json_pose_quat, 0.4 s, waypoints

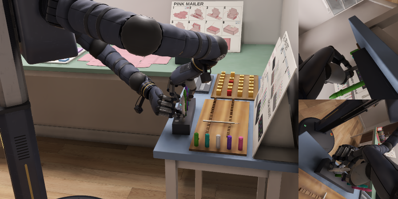R 391 -337 129, 24 29 -93, -77 64 0, 20, tips 15 30 124, 24 64 125, 6 64 125, -10 40 66, -21 39 60. L 389 -331 67, 70 -67 -26, 69 72 0, 0, tips 15 -37 124, 16 -56 126, 7 -45 63, -10 -42 56, -22 -42 51. Base. Camera -205 -1308 615, 40 83 -39, 89 -45 -5
{"right": {"position": [0.391, -0.337, 0.129], "rotation": [0.172, -0.415, 0.890, 0.081], "gripper": 0.020, "thumb": [0.015, 0.030, 0.124], "index": [0.024, 0.064, 0.125], "middle": [0.006, 0.064, 0.125], "ring": [-0.010, 0.040, 0.066], "little": [-0.021, 0.039, 0.060]}, "left": {"position": [0.389, -0.331, 0.067], "rotation": [0.565, 0.295, 0.737, -0.226], "gripper": 0.000, "thumb": [0.015, -0.037, 0.124], "index": [0.016, -0.056, 0.126], "middle": [0.007, -0.045, 0.063], "ring": [-0.010, -0.042, 0.056], "little": [-0.022, -0.042, 0.051]}, "base": [0.000, 0.000, 0.000]}

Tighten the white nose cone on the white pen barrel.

{"right": {"position": [0.394, -0.338, 0.129], "rotation": [0.196, -0.626, 0.737, 0.164], "gripper": 0.012, "thumb": [0.015, 0.034, 0.124], "index": [0.024, 0.059, 0.125], "middle": [0.006, 0.060, 0.125]}, "left": {"thumb": [0.019, -0.072, 0.106], "index": [0.023, -0.021, 0.106], "middle": [0.007, -0.044, 0.064], "ring": [-0.010, -0.042, 0.057]}}
